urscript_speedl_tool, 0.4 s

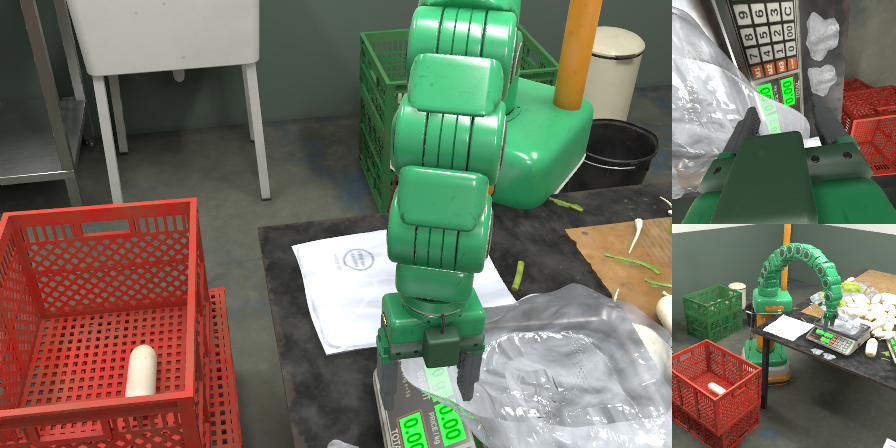R 94 639 571, 0 100 -1, -99 0 -15, 75. Camera 1539, 0 59 81, 100 1 0

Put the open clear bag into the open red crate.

speedl(in_tool([0.001, 0.000, 0.001, 0.00, -0.02, 0.00]), a=5)
rq_move(198)
